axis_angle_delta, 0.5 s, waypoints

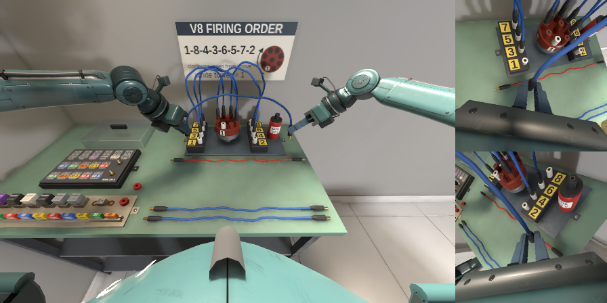R 556 -230 154, 23 56 -80, 75 -63 -22, 14. L 529 141 166, 43 -31 -85, -44 -89 11, 14. Base. Head 0 43. Camera 112 0 460, 73 0 -68, 0 -100 0

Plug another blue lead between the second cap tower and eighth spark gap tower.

right position: 12.5 6.0 0.4; rotation: 0.46 -0.86 -0.22 6.8; gripper: 0.0
left position: 5.7 -6.1 3.5; rotation: -0.34 -0.90 0.29 6.9; gripper: 0.0
base: 0.0 0.0 0.0
